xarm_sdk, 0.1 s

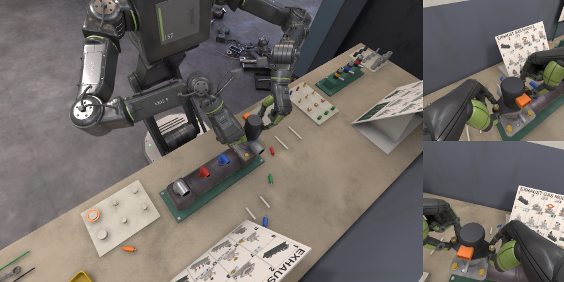R 520 -42 209, 5 42 -90, 99 -15 -1, 8, tips 15 32 124, 16 64 125, 7 45 65, -10 41 58, -22 41 53. L 520 60 209, -7 -42 -90, -99 15 0, 8, tips 16 -31 124, 15 -65 125, 7 -44 68, -9 -40 60, -21 -40 54. Base. Camera 769 -378 821, -40 35 -85, 58 81 6
right.set_servo_cartesian([519.7, -41.9, 209.5, -179.2, -25.3, 81.3])
right.set_gripper_position(72)
right.move_thumb(15.5, 31.5, 123.9)
right.move_index(15.9, 64.4, 125.5)
right.move_middle(6.5, 44.9, 64.6)
right.move_ring(-9.9, 41.2, 58.4)
right.move_little(-21.8, 41.5, 52.6)
left.set_servo_cartesian([520.0, 60.1, 209.1, 179.9, -25.5, -98.5])
left.set_gripper_position(73)
left.move_thumb(16.0, -31.2, 123.7)
left.move_index(15.3, -65.0, 125.2)
left.move_middle(6.9, -43.9, 67.6)
left.move_ring(-9.5, -40.4, 59.6)
left.move_little(-21.3, -39.6, 54.0)
base.move(0.0, 0.0, 0.0)

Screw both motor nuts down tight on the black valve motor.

right.set_servo_cartesian([521.0, -43.0, 210.5, -179.2, -25.8, 102.8])
right.set_gripper_position(79)
right.move_thumb(14.8, 31.1, 124.0)
right.move_middle(6.5, 44.9, 66.6)
right.move_ring(-9.9, 41.2, 60.4)
right.move_little(-21.8, 41.5, 54.6)
left.set_servo_cartesian([519.6, 58.7, 210.1, 179.8, -25.4, -77.0])
left.set_gripper_position(76)
left.move_thumb(16.1, -31.5, 123.9)
left.move_index(14.3, -64.0, 125.2)
left.move_middle(6.9, -43.9, 67.7)
left.move_little(-21.1, -39.6, 54.1)
base.move(0.1, 0.0, 0.0)
